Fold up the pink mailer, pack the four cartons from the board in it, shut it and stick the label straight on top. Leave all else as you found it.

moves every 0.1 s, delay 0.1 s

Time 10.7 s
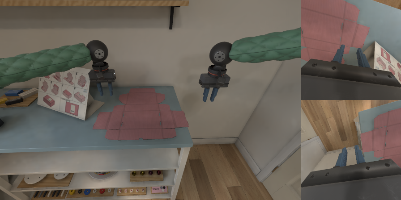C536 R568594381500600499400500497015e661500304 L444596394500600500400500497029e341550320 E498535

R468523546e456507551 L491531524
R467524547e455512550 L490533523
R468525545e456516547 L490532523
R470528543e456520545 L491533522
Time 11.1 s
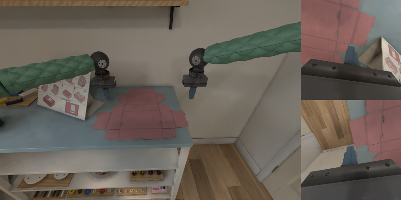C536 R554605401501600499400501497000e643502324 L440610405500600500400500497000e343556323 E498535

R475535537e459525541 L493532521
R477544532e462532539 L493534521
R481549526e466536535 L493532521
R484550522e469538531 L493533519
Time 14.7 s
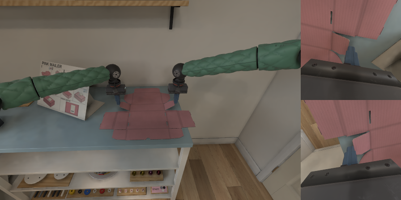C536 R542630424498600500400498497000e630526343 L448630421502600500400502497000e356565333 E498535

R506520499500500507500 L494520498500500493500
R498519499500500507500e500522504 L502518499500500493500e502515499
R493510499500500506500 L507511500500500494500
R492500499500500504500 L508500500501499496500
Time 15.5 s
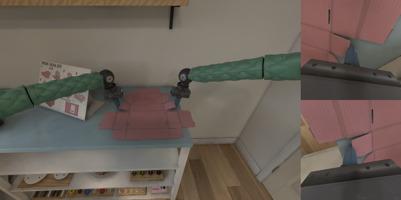C536 R542636424481598499402481497000e637535341 L449636421519598501402519497000e351571328 E498535

R476489498500500506500e490506508 L525489499500500494500
R474493498500500504500e485504511 L527493499500500496500
R476491499500500501500e482500512 L523490501
R477491497501500499500e479498513 L523490500501500501500
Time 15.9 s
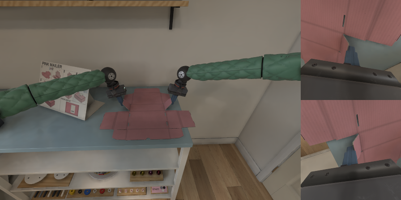C536 R534631424473596499404473497000e636535342 L457631421526596501404526497000e353572330 E498535

R477495496501500496500 L523495499500500504500
R477500497500500494500 L523499498500500506500
R476503498500500494500 L524503500500500506500e528499520
R478505499500500495500 L522506500500500505500e525499517
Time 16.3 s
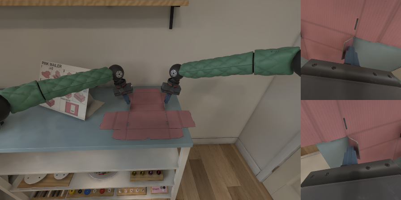C536 R524629423478598499402478497000e627532346 L467629421522598501402522497000e360570336 E498535

R480508498501500496500 L521508499500500504500
R482510498 L519510499
R488510498500500498500 L512511499500500502500
R493510498500500498500 L507510499500500502500
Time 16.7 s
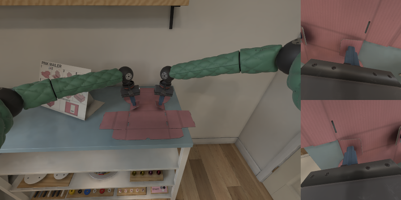C536 R516633423484599500401484497000e618531350 L475633421516599500401516497000e368570341 E498535

R497508499e486508508 L503507499
R499505499 L502505499
R500501499
hold
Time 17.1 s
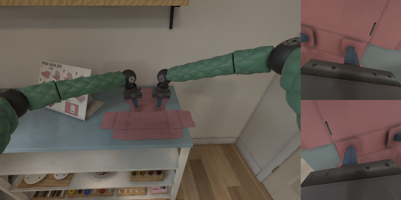C536 R513637422486599500401486497000e615532352 L477637421514599500401514497000e371572342 E498535

hold
R500500499
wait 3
R501498499500500499500 L499498499500500501500
R504489499500500498500 L496489499500500502500
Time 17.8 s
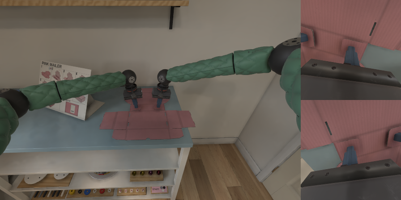C536 R513638423486599500401486497000e615532353 L477637421514599500401514497000e371572342 E498535

R509478499500500497500 L492478499500500503500
R516473499501500497500 L484473498500500503500
R523474499e510493494 L477474497e491489496
R530479500e516497492 L470479498e485491493
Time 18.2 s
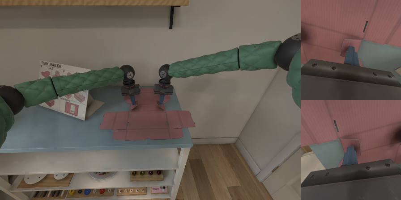C536 R518630422490599500401490497000e617528350 L472630421510599500401510497000e369568341 E498535

R534481498e519498490 L467481496
R533479485500500497500e520492487 L469479483500500503500
R530474471500500494500e519484484 L472475469500500506500
R537483466500500494500e525489481 L465483463500500505500
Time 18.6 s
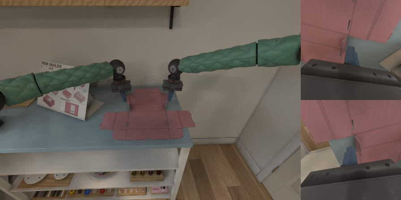C536 R532621418492600500400492496000e627523343 L459621416508600501400508497000e359562335 E498535

R545496469e531500479 L456497466500500503500
R551505472499500498500e534506477 L451505469499500503500
R551507473499500498500e538517475 L452508470
R551509473500500497500e540527474 L452509470499500502500
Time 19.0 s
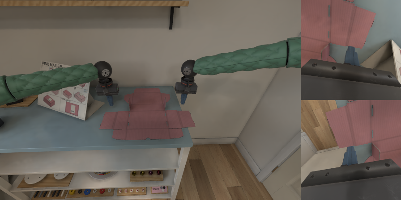C536 R551619407497600500400497497000e642519333 L441620403503600501400503497000e344559323 E498535

R548515473500500497500e535524475 L455513470500500503500
R532527480e518519488 L470527477500500502500
R517541486e508528500 L484541484
R505537493e501532507 L495538493
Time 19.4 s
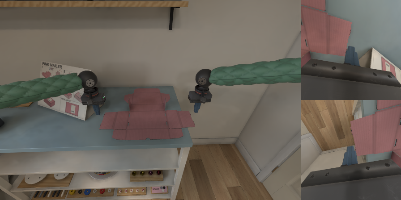C536 R567629398500600501400500496000e658527321 L425629393500600501400500497000e331561309 E498535

R501524498e498525508 L499524498
R499511499 L501511499
R500506498 L501505498
R500502498 L501504498
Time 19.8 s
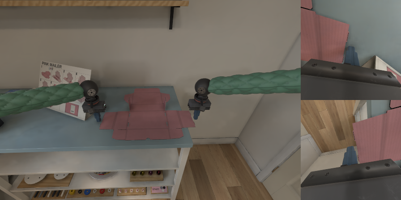C536 R568639396500600500400500496000e660536321 L424639391500600500400500497000e331566307 E498535

L500503499
hold
R500500500
hold
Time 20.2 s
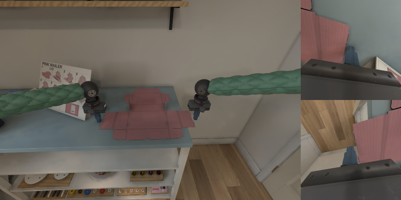C536 R568640396500600500400500496000e659537322 L424640392500600500400500497000e331567308 E498535

hold
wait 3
R502499499
hold
hold
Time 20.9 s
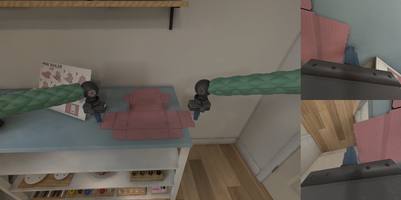C536 R569640397500600500400500496000e660537322 L424640392500600500400500497000e331567308 E498535

hold
R496498498 L503501499
R492498497 L505500499
R492499498 L507500499
R495499498 L507500499
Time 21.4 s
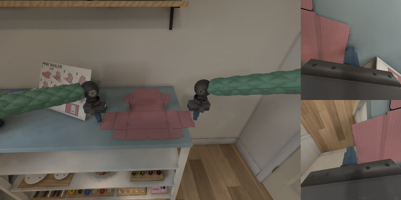C536 R567640396500600500400500496000e659537323 L425640392500600500400500497000e331567309 E498535

R497499499 L506500499
R497498499 L505500499
hold
hold
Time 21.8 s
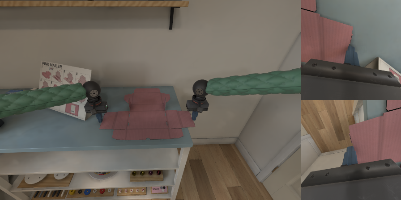C536 R566640396500600500400500497000e658537323 L427640392499600500400499496000e332567309 E498535

R498496498500500501500 L504497499
R498493498 L504494499
R497489499 L505490499
R495487499500500501500 L505487499
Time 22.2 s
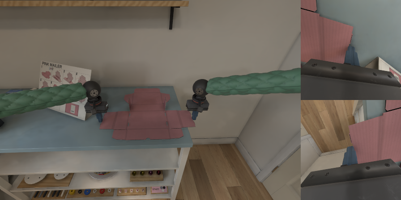C536 R566640396501600500400501497000e658537323 L427640391499600500400499496000e332566309 E498535

R493485498e493495506 L507484499
R492485498e493494506 L508483499
R490483499 L510482500
R489484499 L513483500
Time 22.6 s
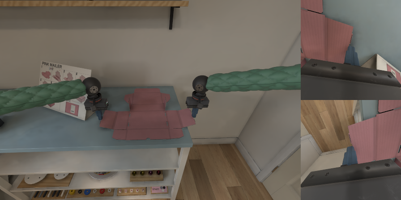C536 R564634396501600500400501497000e658534323 L428634391499600500400499496000e332565310 E498535

R486484499 L516483500
R483485499 L518485500
R481487498 L519488500
R479490498 L521490500e514497516
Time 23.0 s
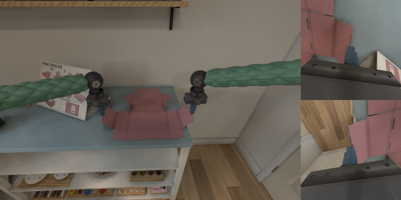C536 R560627396501600500400501497000e656531324 L433627392499600500400499496000e335563313 E498535

R479493498 L522493500
R481493499 L520492500
R491488499 L510487499
R499482495 L502482495
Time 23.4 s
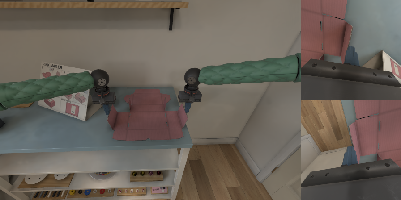C536 R552624395500600500400500497000e652530328 L441625392500600500400500497000e339562318 E498535

R500489476e505496493 L502490477
R496501456e506500492 L507501457e493503490
R493509448e507505494 L510509449e492505491
R493515451e505507498 L510514452e493508493
